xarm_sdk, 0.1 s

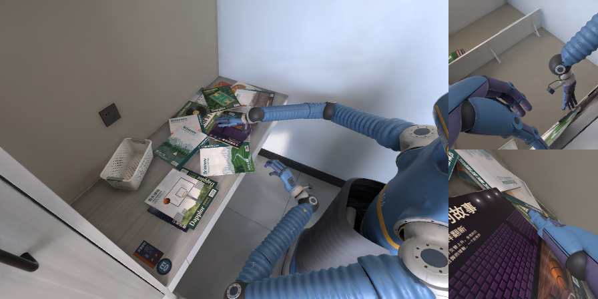R 879 -249 733, 20 -1 -98, 98 -1 20, 31, tips 62 120 84, 27 161 111, 4 172 118, -19 162 112. L 552 -49 796, 86 -31 -41, -38 13 -91, 52, tips 15 -8 144, 23 -75 142, 6 -75 142, -11 -76 137. Camera 433 611 1643, 34 -58 -74, -87 -50 -1
right.set_servo_cartesian([879.2, -249.3, 732.8, 168.5, 0.3, 89.1])
right.set_gripper_position(228)
right.move_thumb(61.9, 120.3, 83.8)
right.move_index(27.3, 160.8, 110.7)
right.move_middle(3.8, 172.3, 117.5)
right.move_ring(-18.7, 162.3, 112.1)
left.set_servo_cartesian([551.5, -49.4, 795.6, -114.0, -0.2, -109.7])
left.set_gripper_position(381)
left.move_thumb(14.7, -7.8, 143.9)
left.move_index(23.2, -74.5, 141.9)
left.move_middle(5.5, -75.4, 141.8)
left.move_ring(-11.0, -76.1, 137.2)

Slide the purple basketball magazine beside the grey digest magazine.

right.set_servo_cartesian([879.3, -249.4, 726.6, 168.5, 0.4, 89.1])
right.set_gripper_position(224)
right.move_thumb(62.0, 120.4, 83.8)
right.move_index(27.3, 160.7, 110.9)
right.move_middle(3.8, 172.2, 117.7)
left.move_thumb(14.8, -7.5, 143.3)
left.move_ring(-11.0, -76.2, 137.1)
